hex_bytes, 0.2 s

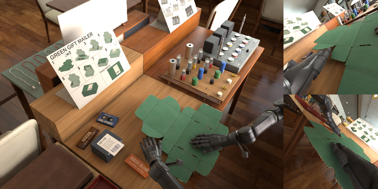R 356 1128 702, -37 93 3, -93 -37 3, 33, tips 57 104 74, 27 146 94, 5 157 97, -17 148 93, -40 123 84. L 71 1100 656, 3 95 32, 24 31 -92, 29, tips 56 -104 74, 26 -142 98, 4 -153 102, -17 -145 97, -40 -123 85. Base. Camera 1858, 0 70 71, 100 0 0

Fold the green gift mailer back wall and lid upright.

80A7FA7F08318087FBCF97F07FC7FF8008008008008008007F38117F78017FD80C83E77B839825819872B0B8008008007F67EF7F2800800800800800800800800800800800800
